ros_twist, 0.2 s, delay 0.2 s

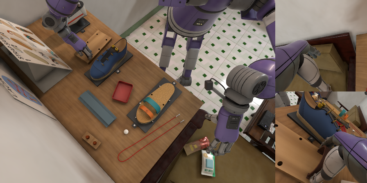R 173 -603 42, -1 0 -100, 48 88 -1, 78, tips 15 1 125, 24 93 126, 7 93 125, -10 40 61. L 598 -26 260, 0 0 -100, -100 0 0, 96, tips 15 12 123, 21 -106 124, 4 -106 125, -13 -107 122. Base. Camera 701 -291 814, -39 1 -92, -8 100 5

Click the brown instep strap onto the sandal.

right_twist: {linear: {x: 0.000, y: 0.000, z: 0.026}, angular: {x: 0.00, y: 0.00, z: 0.00}}
right_gripper: {position: 0.063}
right_thumb: {thumb_x: 0.000, thumb_y: 0.000, thumb_z: 0.000}
right_index: {index_x: 0.000, index_y: 0.000, index_z: 0.000}
right_middle: {middle_x: 0.000, middle_y: 0.000, middle_z: 0.000}
right_ring: {ring_x: 0.000, ring_y: 0.003, ring_z: -0.008}
left_twist: {linear: {x: 0.000, y: 0.000, z: 0.000}, angular: {x: 0.00, y: 0.00, z: 0.00}}
left_gripper: {position: 0.096}
left_thumb: {thumb_x: 0.000, thumb_y: 0.000, thumb_z: 0.000}
left_index: {index_x: 0.000, index_y: 0.000, index_z: 0.000}
left_middle: {middle_x: 0.000, middle_y: 0.000, middle_z: 0.000}
left_ring: {ring_x: 0.000, ring_y: 0.000, ring_z: 0.000}
cmd_vel: {linear: {x: 0.000, y: 0.000}, angular: {z: 0.00}}
